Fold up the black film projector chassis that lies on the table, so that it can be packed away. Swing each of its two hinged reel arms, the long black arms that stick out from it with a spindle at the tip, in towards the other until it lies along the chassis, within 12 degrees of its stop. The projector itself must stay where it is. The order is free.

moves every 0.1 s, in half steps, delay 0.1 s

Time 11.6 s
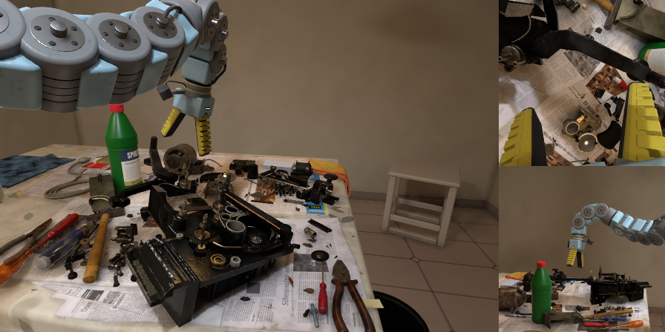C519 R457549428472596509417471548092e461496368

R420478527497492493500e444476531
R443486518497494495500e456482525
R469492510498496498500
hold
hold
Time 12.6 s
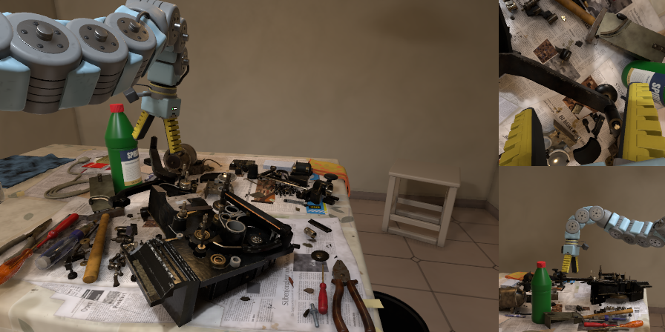C519 R437553435477597504412478542092e447496376

R494540501498512500500
R496524499496514499500
R496510501498510500500
hold
R500500498
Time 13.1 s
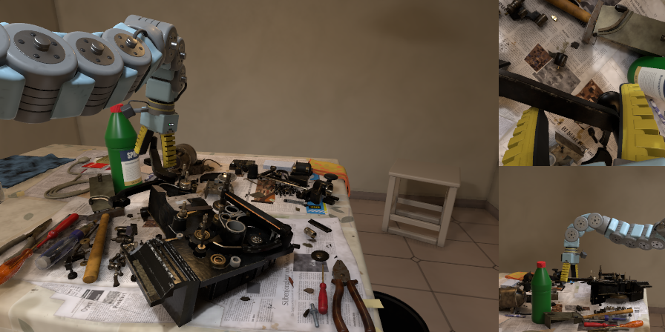C519 R435561435477597505417478551081e444502376

R502500498500500500472
hold
R500500502
hold
hold
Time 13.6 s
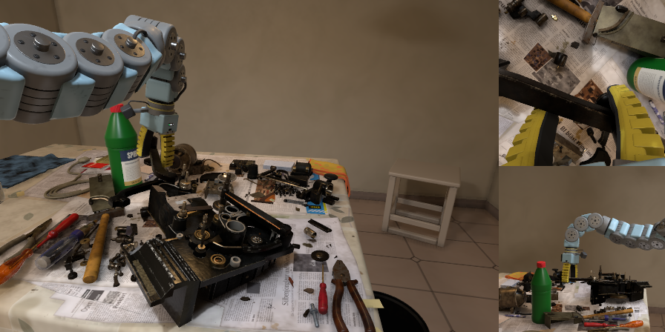C519 R435561435477597505416478550062e444502376

R509502504498514502500
R521504509494526501500
R530506513491536502500
R538508514489542502500
R540508513490544500500
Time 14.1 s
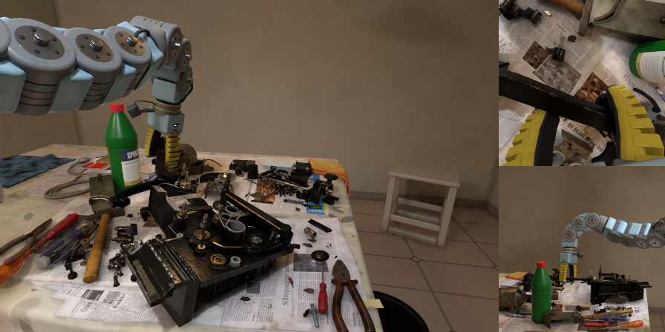C519 R439562438476597504425479563061e444501378

R543508511490544500500
R543508508490544500500
R544508504490544500500
R543510501490544500500
R544510497490544500500
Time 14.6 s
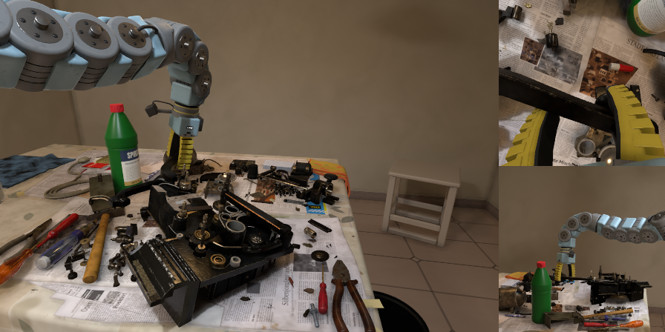C519 R450564441476597505452484586060e442496386

R542510495490544500500
R543510491490544500504
R539510488490544500500
R540508484490544500500
R539508482490544500500
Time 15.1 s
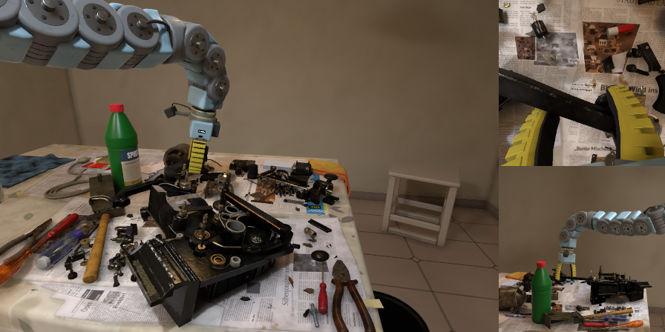C519 R461567440477597505485491598060e444491391

R537508480490544500500
R536508475487544501500
R535508473489544502500
R533508472489544502500
R532508468487544501507
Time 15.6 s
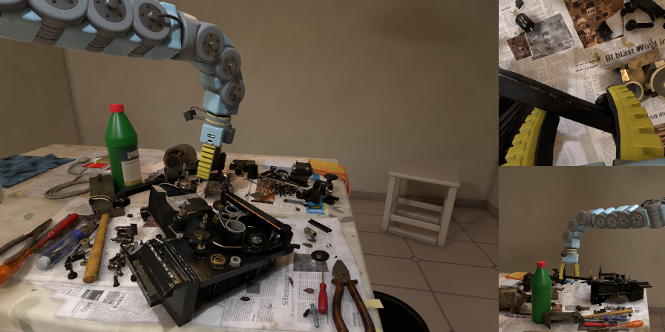C519 R470569435477597505520499598061e449486392

R528508467487544501500
R526506465489542502500
R525506462489542502500
R523506460488542499500
R519506459490542500500
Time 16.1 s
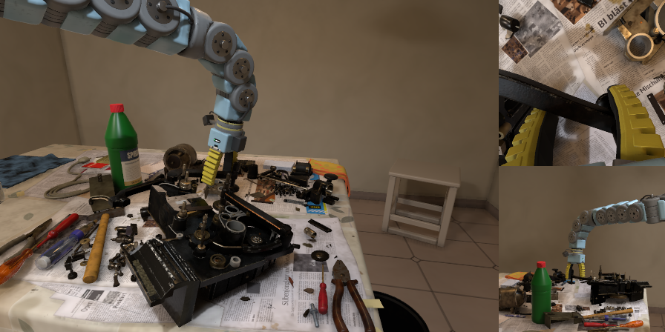C519 R478571427477597505554508584063e454482390

R518506457489542502500
R514504456489542502500
R511504457489540502500e512470490
R506502462489534502500e520462494
R502500472492524500500e519464496
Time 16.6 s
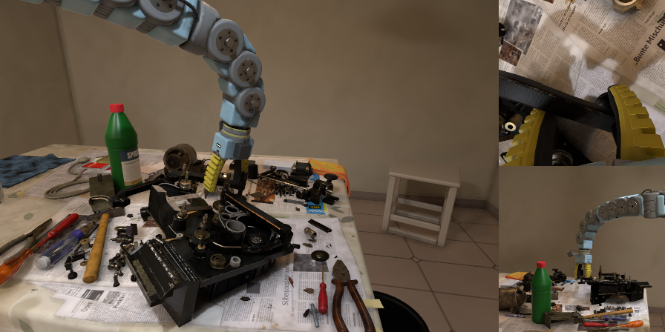C519 R482573416477597505579515559063e458478386

R500500482496516501500
hold
hold
hold
R499496496500496500510
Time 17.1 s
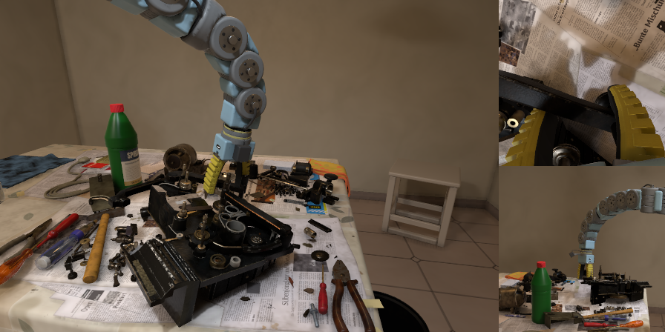C519 R482573414477597505583517553063e461473386

R499490494502488500504e511478498
R505470495502488498500e527450498
R512444501502490498500e532430493
R521420509502492498500e520428492
R524410513502496500522e505442495
